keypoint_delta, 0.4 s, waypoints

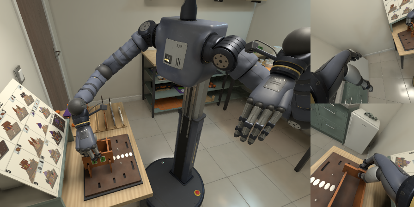R -231 593 511, 18 98 4, 29 -1 -96, 2, tips 15 39 125, 24 56 125, 7 57 125, -10 43 56, -22 42 51. L 258 284 357, 0 100 0, 74 0 68, 96, tips 15 12 123, 21 -106 124, 4 -106 125, -13 -107 122, -28 -104 102. Base. Camera 731, 2 54 84, 100 -3 0

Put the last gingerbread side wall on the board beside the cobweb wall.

R500510500501500495499500504t501515495i499493498m499494497r500500500l500500500 L500500500 B500500500
